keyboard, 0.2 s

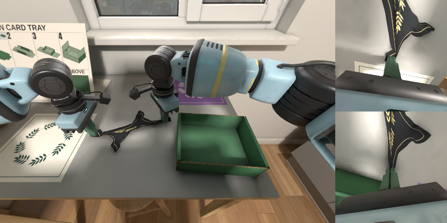R -11 354 308, 1 100 -1, -48 2 88, 2. L -254 360 253, 0 100 1, 1 1 -100, 0. Base. Head 0 46. Camera 1153, 0 72 70, 100 0 0

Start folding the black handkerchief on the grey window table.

R> a3 f1 w15 q3 x2 L> d6 s14
